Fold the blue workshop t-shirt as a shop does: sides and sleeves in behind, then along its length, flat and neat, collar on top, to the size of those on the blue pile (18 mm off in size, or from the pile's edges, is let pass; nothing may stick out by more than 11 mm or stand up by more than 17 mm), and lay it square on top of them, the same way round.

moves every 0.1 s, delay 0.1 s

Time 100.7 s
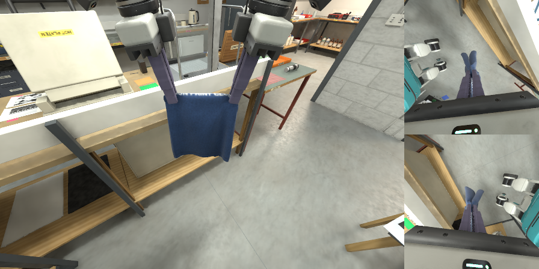C545 R521552329486599508499508400005e591505288 L483552329514599509500491600006e411491276 E500545

R499500500 B509501576
B510501578
B510501579
B510500579
B510500578
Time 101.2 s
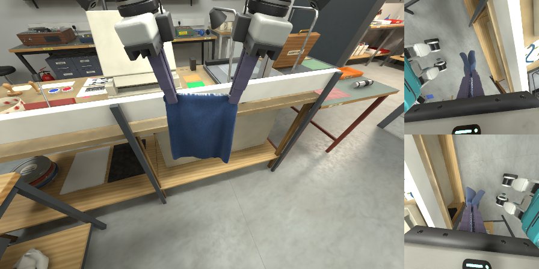C545 R521552329486599508499508400005e590505289 L483552329515599509500491600006e411491276 E500545

B510501576
B509501574
B509501570
B508500565
B507500559
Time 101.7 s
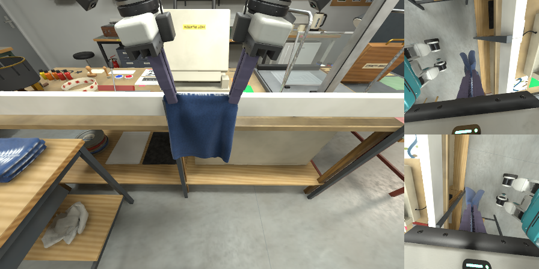C545 R521552329486599508499508400005e591505288 L483552329515598509500491600006e412491276 E500545

B507500553
B506501547
R501500500 B505500539
B504500530
B503500522
